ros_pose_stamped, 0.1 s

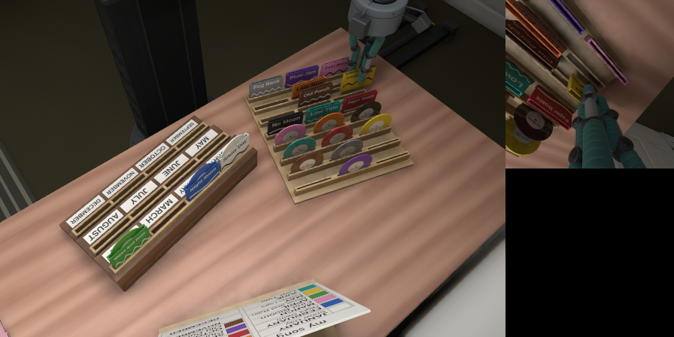R 508 200 65, 0 0 -100, -96 30 0, 14. Base. Camera 922 -416 764, -43 33 -84, 61 79 0
pose: {position: {x: 0.5083, y: 0.2004, z: 0.0651}, orientation: {x: 0.593, y: -0.805, z: 0.000, w: 0.003}}
gripper: {position: 0.0136}
base: {forward: 0.0000, left: 0.0000, turn_left: 0.000}

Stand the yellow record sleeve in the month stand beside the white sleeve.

pose: {position: {x: 0.5071, y: 0.1914, z: 0.1057}, orientation: {x: 0.606, y: -0.795, z: 0.002, w: 0.004}}
gripper: {position: 0.0100}
